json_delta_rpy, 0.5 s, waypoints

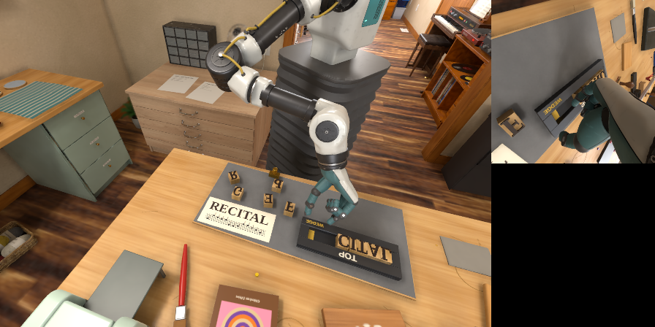R 366 -459 78, 8 -56 -82, 65 65 -38, 32, tips 15 15 124, 15 79 125, 7 44 74, -10 40 66, -21 39 59. Base. Camera 505 -797 559, -57 43 -70, 58 81 2

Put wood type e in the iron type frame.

{"arm": {"position": {"x": -42.6, "y": -12.7, "z": -0.2}, "rotation": {"roll": 0.4, "pitch": -16.3, "yaw": -30.6}, "thumb": {"thumb_x": 0.1, "thumb_y": 0.1, "thumb_z": 0.0}, "index": {"index_x": 0.0, "index_y": 0.1, "index_z": 0.0}, "middle": {"middle_x": 0.0, "middle_y": 0.0, "middle_z": 0.1}, "ring": {"ring_x": 0.0, "ring_y": -0.1, "ring_z": 0.0}, "little": {"little_x": 0.5, "little_y": 0.2, "little_z": -0.6}}, "base": {"forward": 0.1, "left": 0.1, "turn_left": 0.0}}
